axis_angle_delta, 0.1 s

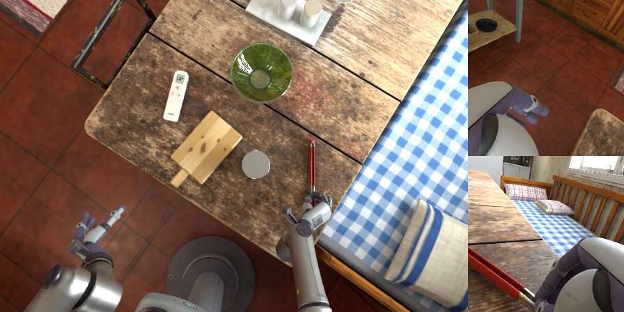R 689 -121 793, 39 20 -90, 68 -72 14, 0, tips 19 50 132, 23 62 135, 6 71 137, -13 67 132. L 359 413 1072, 68 23 -70, 64 -65 41, 106, tips 17 12 136, 28 -115 137, 6 -116 138, -18 -116 134. Camera 608 138 1847, 7 6 -100, 48 -88 -1

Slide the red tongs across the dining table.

right position: 0.1 -0.1 -0.2; rotation: 0.01 0.72 -0.69 0.3; gripper: 0.2; thumb: -0.1 -0.1 -0.1; index: 0.0 0.2 0.0; middle: 0.0 0.1 -0.1; ring: 0.0 0.2 0.0
left position: 0.0 0.0 0.0
